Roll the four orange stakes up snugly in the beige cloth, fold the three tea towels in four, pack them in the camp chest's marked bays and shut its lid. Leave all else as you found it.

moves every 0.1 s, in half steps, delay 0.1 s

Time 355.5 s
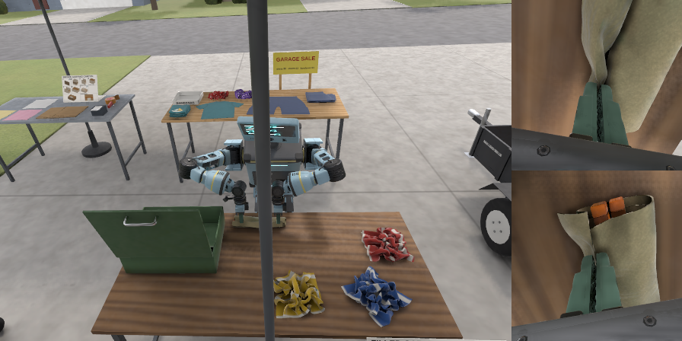C534 R465809575499599487504513599002e396735607 L518809572499599486505514599003e591730579

Re503490500 L501502504
hold
R500500500
hold
hold
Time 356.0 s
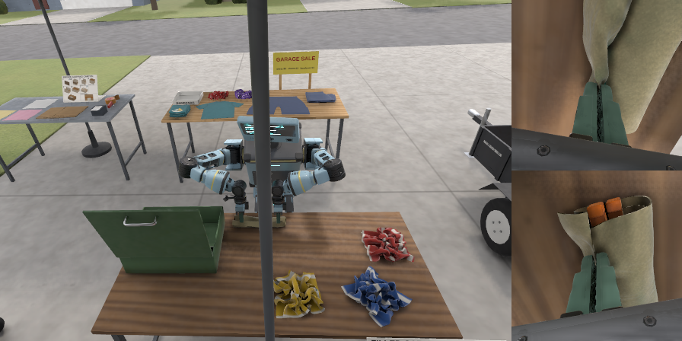C534 R465810576499599486504514599002e396734607 L518810573499599486505514599003e591729579

hold
R501500502500500500512
R500502506504500499500
R499504511508500501500
R500506518513500500500
R502506527517500498500
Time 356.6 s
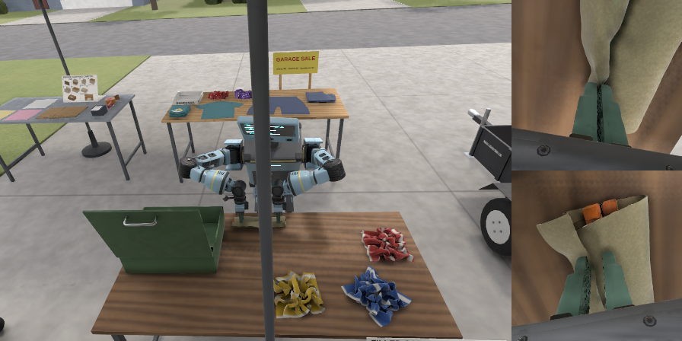C534 R465810577499599489504511599014e396735607 L518809573499599486505514599003e591729579

R500506531518500500500
R500504534518500500500
R501502538516500500497
R501500538511500501509
R500494534506500500500
